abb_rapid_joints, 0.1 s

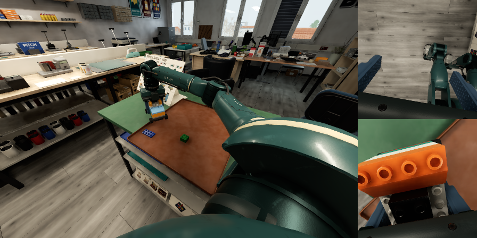R joints 83 44 -71 66 -101 100 -141, 570 -346 950, 0 -1 -100, -32 -95 1, 63. L joints 133 90 -109 137 108 -106 50, 272 331 1022, 1 0 -100, 1 -100 0, 110. Torso joints 357. Base. Head -44 37. Camera 93 -60 1298, 57 -55 -61, -69 -72 0
T_ROB_R: MoveAbsJ [82.6,43.8,-71.0,66.3,-101.0,100.4,-140.8], vmax, fine, tool0;
T_ROB_R: g_MoveTo 63.5;
T_ROB_L: MoveAbsJ [133.0,89.6,-108.9,136.8,108.0,-105.5,50.2], vmax, fine, tool0;
T_ROB_L: g_MoveTo 110.0;
Set_torso [356.7];
Set_base [0.0,0.0,0.0];
Set_head [-43.9,37.2];

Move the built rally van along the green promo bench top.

T_ROB_R: MoveAbsJ [82.7,43.8,-71.0,66.2,-101.0,100.5,-140.8], vmax, fine, tool0;
T_ROB_R: g_MoveTo 53.4;
Set_base [8.9,2.6,-0.5];
